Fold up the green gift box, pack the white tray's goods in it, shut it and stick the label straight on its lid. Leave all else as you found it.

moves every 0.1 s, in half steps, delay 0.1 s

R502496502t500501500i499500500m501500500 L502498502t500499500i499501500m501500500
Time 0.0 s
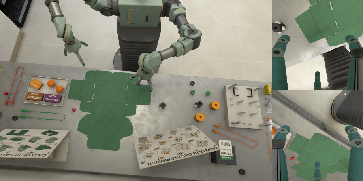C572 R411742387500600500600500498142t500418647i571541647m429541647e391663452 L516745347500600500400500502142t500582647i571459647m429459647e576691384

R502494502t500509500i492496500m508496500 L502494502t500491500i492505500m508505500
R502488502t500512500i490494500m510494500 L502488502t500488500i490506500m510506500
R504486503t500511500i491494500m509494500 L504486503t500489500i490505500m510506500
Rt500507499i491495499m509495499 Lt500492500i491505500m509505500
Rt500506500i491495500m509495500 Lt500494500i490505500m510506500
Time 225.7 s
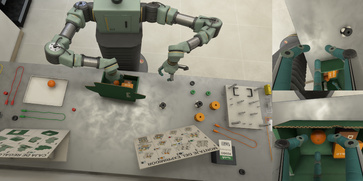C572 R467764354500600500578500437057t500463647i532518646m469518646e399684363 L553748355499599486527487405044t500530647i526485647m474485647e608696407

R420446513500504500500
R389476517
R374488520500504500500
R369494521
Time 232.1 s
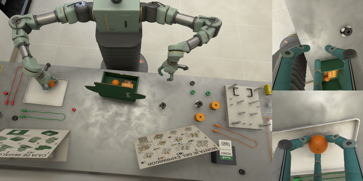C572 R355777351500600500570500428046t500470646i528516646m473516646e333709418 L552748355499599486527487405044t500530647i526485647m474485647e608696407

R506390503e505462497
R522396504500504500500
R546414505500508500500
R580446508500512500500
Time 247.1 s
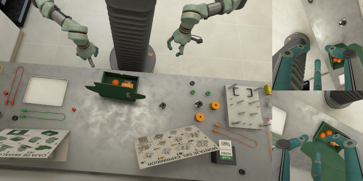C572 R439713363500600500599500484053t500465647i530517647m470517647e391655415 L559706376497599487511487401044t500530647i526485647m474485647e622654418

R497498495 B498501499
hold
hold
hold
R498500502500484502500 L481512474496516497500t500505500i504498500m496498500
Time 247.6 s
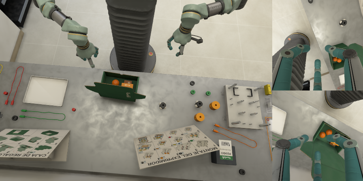C572 R439714363500600500599500484053t500465647i530517647m470517647e392655416 L559706376497599487510487401044t500530647i526485647m474485647e622654418

R498502500499468506500 L464526446494532497500
R496506497497458506500 L449536427493542496500
R495508495496456507500 L448536421493544496500
R494506497496456507500 L448536423491544496500
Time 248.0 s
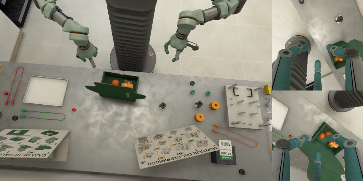C572 R439714362497600499600503503053t500465647i530517647m470517647e393658415 L553711366496599485491484402053t500535647i530483647m470483647e615658409

R496504499498456508500 L448536423491544496500
R498504502499456506500 L450536425491544496500
R498504500499456506500 L450536425491544496500
R498506498496456507500 L446532422491542496500
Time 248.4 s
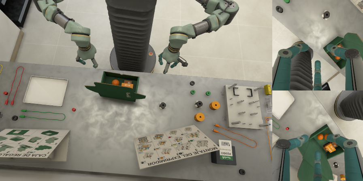C572 R438716361494600497595507531053t500465647i530517647m470517647e393661414 L543718351494598482464481409053t500535647i530483647m470483647e605664399

R496506497496456507500 L439530419491540496500
R496506497496456507500 L429524415491538496500
R496506499498456508500 L421520413491538496500
R496506497497456506500 L415516412493536496500
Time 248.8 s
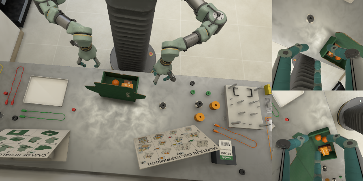C572 R438718360490599493582512556053t500465647i530517647m470517647e393664414 L532724335491597479441478422053t500535647i530483647m470483647e591671390

R496506499497456506500 L417514416493534496500
R496506499496456507500 L435508436494526499500e407512467
R496504499498456508500 L459502461494516499500e438504482
R498504498498456508500 L483498484e465504491
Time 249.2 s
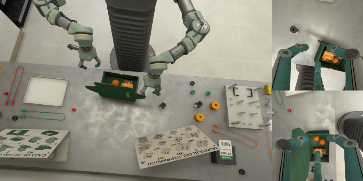C572 R437719359489599488562516577053t500465647i530517647m470517647e392668414 L518727321488597478427477436053t500535647i530483647m470483647e574673384

R500504498498456508500
R500504498496456507500
R498506498497456506500
R496506497497456506500
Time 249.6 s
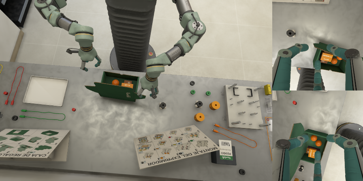C572 R437720358488598484537520591053t500465647i530517647m470517647e391672414 L516727319488597477426476437053t500535647i530483647m470483647e573674384

R496506497496456507500
R496504497496456507500
R495506495498456508500
R495506485498456508500
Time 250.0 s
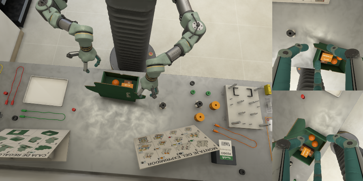C572 R436722356489597479509522597053t500465647i530517647m470517647e390677415 L516728319488597477426476437053t500535647i530483647m470483647e573674384

R492508476498456508500
R491508462496456507500e518546493
R487508451497456506500
R484510436497456506500
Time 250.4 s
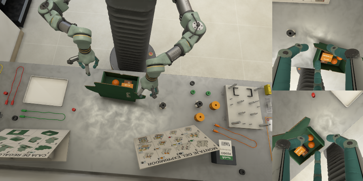C572 R434724351491596475481523595053t500465647i530517647m470517647e392684415 L516727319488597477426476437053t500535647i530483647m470483647e573674384

R482510427496456507500
R481510423496458507500
R481510429496462507500
R488506455497474506500
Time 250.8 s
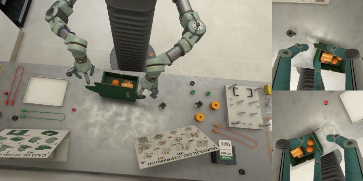C572 R431726337495596472455522586053t500465647i530517647m470517647e399688411 L516728319488597477426476437053t500535647i530483647m470483647e573674384

hold
hold
R499494504
hold
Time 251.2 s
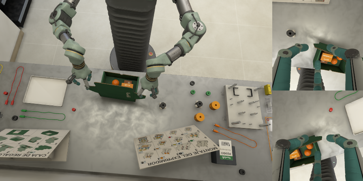C572 R430727332495596471447522582053t500465647i530517647m470517647e401689410 L516727319488597477426476437053t500535647i530483647m470483647e573674384

R500496502
hold
R500510498 L498512498
R500534492 L495536493
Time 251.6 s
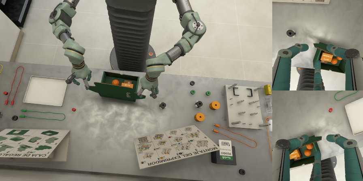C572 R430727332495596471447522582053t500465647i530517647m470517647e401689410 L516728319488597477426476437053t500535647i530483647m470483647e573674384

R498550489t500505500i495498500m504497500 L492558488
R498546489 L491568484
R497532493t500505500i495498500m505498500 L491560486502502500500t500494500i494503500m505503500
R498520498t500505500i496497500m505498500 L494544491
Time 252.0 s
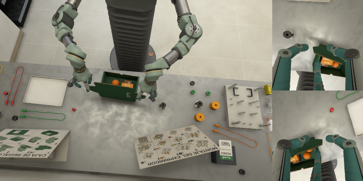C572 R429735330495596471448522582045t500470647i526515647m473515647e403694410 L515738316488597477426476437053t500535647i530483647m470483647e569681383

R500510502t500505500i496497500m505498500 L496526497500500500500t500494500m505503500
R501502504t500505500i496497500m504497500 L499516504t500494500i494503500m505503500
R502498509t500505500i495497500m504497500 L500508508t500494500i495503500m505503500
R504496511t500505500i495497500m504497500 L500502510t500494500i495503500m505503500
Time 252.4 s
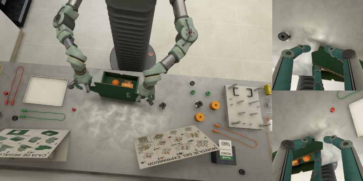C572 R429738329496596471447522582033t500476647i521512647m479512647e403695410 L514744315488597478426477437037t500526647i523486647m477487647e567684383

R504496511t500505500i495497500m505497500 L502498513t500494500i494504500m505503500
R502496511t500505500i495497500m505498500 L501496515t500494500i494503500m505503500
R502496513t500505500i495497500m505497500 L501496515t500494499i494503499m505503499
R504496513t500505500i495497500m505497500 L499496514t500494499i494504499m506503499
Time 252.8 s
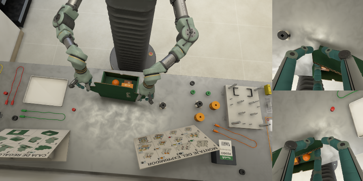C572 R430738331495596471447522582020t500482647i516509647m484509647e402695411 L514744317488597478426476437022t500519647i516490647m483490647e569684383

R504496513t500505500i495497500m505497500 L499496514t500495500i499501500m505503500
R504498513t500505500i495497500m505497500 L499496514t500496500m504502500
R504498513t500505500i499500499m501500499 L501496515t500496500m504502500
R504498513t500505500m500500499 L501496515t500495500i500500499m505503500
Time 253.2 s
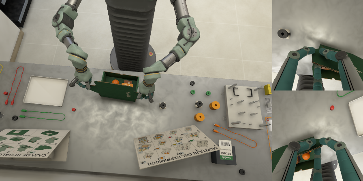C572 R430738332495596471447523582010t500488647i513506648m488507648e401695412 L514744319488597478426476437013t500512646i515492647m488493647e571684384

R504496513t500505500 L501498515i499500499m505503500
R504496513i498500499m501499499 L501498515t500496500m500500499
R504496513t500503498i493497497m506496497 L501496515t500499500i497500499m503502499
R504496513t500506495i487494494m511493494 L501496516t500495497i491503496m509505495
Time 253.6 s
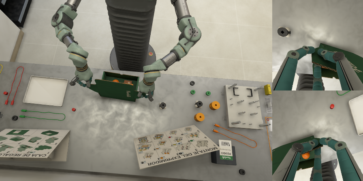C572 R431738334495596471447523582007t500494647i513507647m488507647e400696412 L514744321488597478426476437009t500508647i516492647m490494647e572684384

R504496511t500507495i486493493m513493493 Lt500491494i485507492m515509491
Ri490496495m511493494 L500496508t500490494i485507492m516509490
Ri490496495 Li489504495m515510490
Lt500491495i493501497m515511490
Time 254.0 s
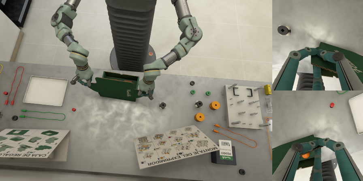C572 R431738335495596471447522582002t500495645i509503645m490506646e399696413 L514744322488597478426476437001t500506645i510497644m492494647e573684384

Lm515512490
hold
Lt500493496i495499499m512511492
Li495498499m511511492
R501494504 L501494506
Lm511512491
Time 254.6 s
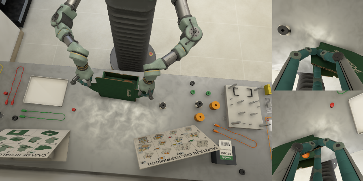C572 R431738335495596471447522582002t500495645i509503645m490506646e399696413 L514744322488597478426477437002t500506645i510497644m492494647e573684384

R501494504
hold
hold
R506496511499516494500t500506497m510492494 L498496512496486509500i495497499m512513491
R511496518498530489500 L496496520495474517500
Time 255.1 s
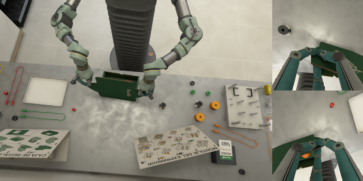C572 R431737335496596471450523583002t500495645i509503645m490506646e399696413 L515744323487597477427475436002t500506645i510497645m492495646e574684385

R516496523499540485500 L493496527493464523500t499492495m512514490
R520496524499542485500t500507496i488496493m511490493 L490496529495462526500t499491495i493498498m514515489
R522496523497542483500t500508496i486495492m512489492 L488498530495462526500t499489494i491499497m515517488e530508512
R522496523497542483500t500509495i485494491m512487491 L486498530495464526500t499489494i490499496m514517488
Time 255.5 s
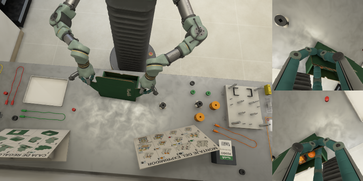C572 R433737339496596471475527593001t500495645i509503645m492507645e397696414 L514744327480593470448464422001t500506645i510496645m493494646e582686388

R524496521498540481500 L482498527495464527500t499489494i491499497
R525498519500540478500 L480498527494466529500t499489494i492499497
R525498517501538476500 L479498524496466532500
R526496515499538475500 L479498524496466532500t499489493i495499498m514517488
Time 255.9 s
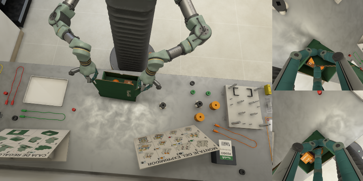C572 R437738342501596471503529596000t500495645i508503645m491506645e396697415 L512745331473588462474455415001t500506646i508496644m492495646e588688390

R526496515498538477500 L479498524496466532500
R523498517499538475500 L479500524496468532500i490505493m517510489
R523500517499536475500 L479502524496472532500
R523502517497534475500 L477504524494474531500
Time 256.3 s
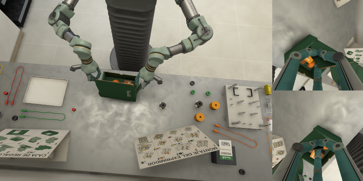C572 R441738345507595469530527592000t500495645i507503645m491506646e394698417 L509745334465581454501451413000t500506645i507497643m492495646e592694394

R525504517495532475500 L477506522492476531500
R527504518495530475500t501509495m513487490 L477506522490478531500
R525504517495530475500t500510494m515491491 L477508524490480533500
R524506515494528476500e499534516 L477508524490480531500
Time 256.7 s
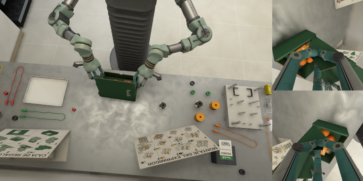C572 R445740347515592464551524583000t500495645i507503645m490505646e392702420 L505746337458572444524449417000t500507645i507497642m491495647e595702398

R521510518491520482500 L481510523485486524500
R516512522486510487500 L488512522480494517500
R511516527483500493500 L491516523476500509500
R507518528483496495500 L495518524474500507500
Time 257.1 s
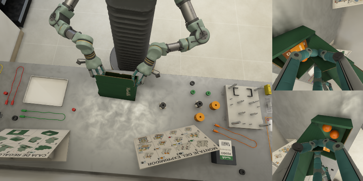C572 R447742350519588456561525575001t500494645i507503645m489506647e389708425 L504749340455560434536445425001t500507645i507497642m490494647e596712404

R505522525483496495500 L496520522473502505500
R505522525482496497500 L498520520473502505500
R504524523482496497500 L500522518473502503500
R504524523482494497500 L500522518473502503500
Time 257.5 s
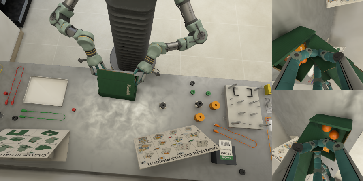C572 R448745354521582447560532573001t500495645i506504644m489507647e386715432 L504752343453547425538434435001t500507645i507497642m490494647e598721411

R502524521484494497500 L501520516475502503500
R503522517486494499500 L499520514477502502500
R503520515488496500500 L500518512479502502500
R502518513488496500500 L500516510482502500500
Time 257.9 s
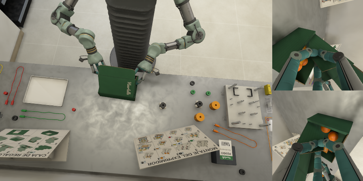C572 R448749357523577440559538571001t500495645i506504644m489507647e384720439 L505755345452535419539426445001t500507645i507497642m491494647e598728418

R502518513488494500500m517489489 L500516508484502501500
R502516513490494500500 L500516508484502501500
R502510509492496500500 L501512506
hold
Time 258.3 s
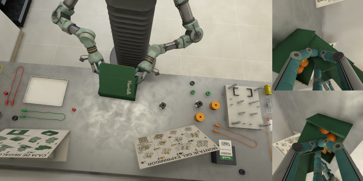C572 R447752358524573436557543570001t500495645i506504644m489507647e383724443 L505758346451527417539421452001t500507645i507497642m490494647e598733422

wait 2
Rm516490489
Rt500505497i493495495m512492492
Rt500496500i501500499m504497496
Rt500490502i507503502m498501499
Rt500489502i507504502m497502499
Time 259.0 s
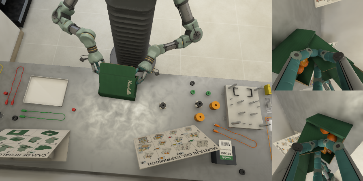C572 R447752358524572435557543570003t500493644i508504644m489506647e383724444 L505758346451526417539421452001t500507645i507497642m490494647e598733423

Rt500490502m497502500
Rt500493501
Rm499500500
hold
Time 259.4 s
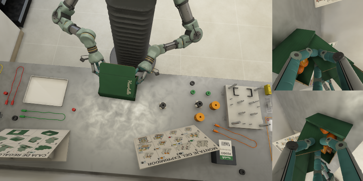C572 R448752358525572435557543570018t500482647i514508646m486508646e383724444 L505758346451526417539421452001t500507645i507497642m490494647e598733423

Rt500503499i497499499m503498499
R501492506t500505498i495498498m505497498
R499472524t500503499i497499499m502499499
R498446542500502500500t500498500i502502500m496502500
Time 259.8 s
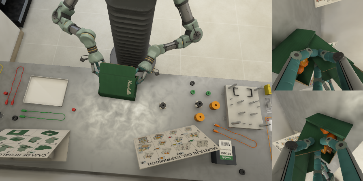C572 R448752359524572436557543570013t500484646i513506646m489506645e383723444 L505758346451526417539421452001t500507645i507497642m490494647e598733423

R497420544500514498500t500490501i510507501m489507502
R499402536501526496500t500490501i511507501m489506502
R503390527501536494500i508505501e513456445
R506386522502542492500 L502502502
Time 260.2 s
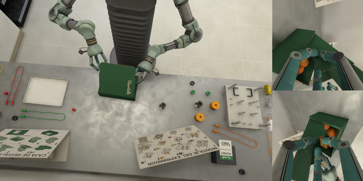C572 R447737366519572433565542564033t500475647i521512647m479512647e381717439 L505758346451526417539421452001t500507645i507497642m490494647e598733423

R509386518502544492500
R518394514502544492500
R542418502501540494500
R573448492501538494500
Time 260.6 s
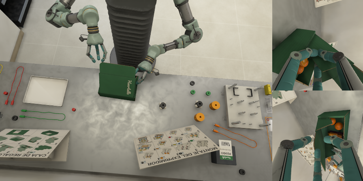C572 R449718368504572431581538544037t500473647i523513647m477513647e387701424 L505758346451526417539421452001t500507645i507497642m490494647e598733423

R602478481501534494500
R612494477501532494500
R585500482501522496500
R544498492e550488473
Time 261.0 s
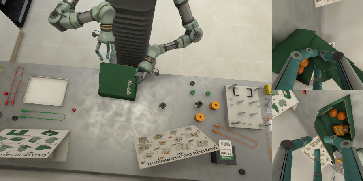C572 R466714365492573432590535526037t500473647i523513647m477513647e406688408 L505758346451526417539421452001t500507645i507497642m490494647e598733423

hold
R499498504
hold
hold
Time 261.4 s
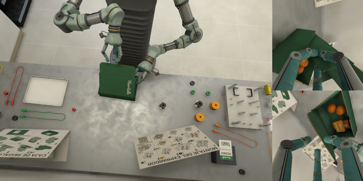C572 R469714364490573432591535524037t500473647i523513647m477513647e408688407 L505758346451526417539421452001t500507645i507497642m490494647e598733423

hold
hold
hold
R497498504
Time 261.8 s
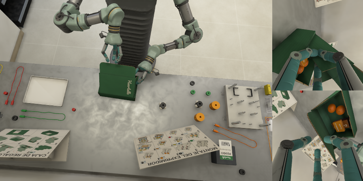C572 R470714364490573432591534524037t500473647i523513647m477513647e408688407 L505758346451526417539421452001t500506645i507497642m490494647e598733423

hold
hold
hold
R497518485502500498500
R494540468504500499500
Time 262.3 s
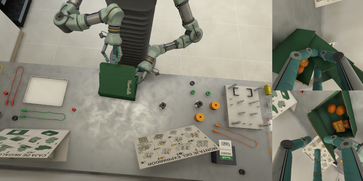C572 R469714364491573432591534524037t500473647i523513647m477513647e407690407 L505758346451526417539421452001t500506645i507497642m490494647e598733423

R492560456
R493564454500500500500t500504500i496497500m505498500
R494562458491500502500t500505500i495497500m506497500
R495556464481500502500t500502500i497498499m503498499
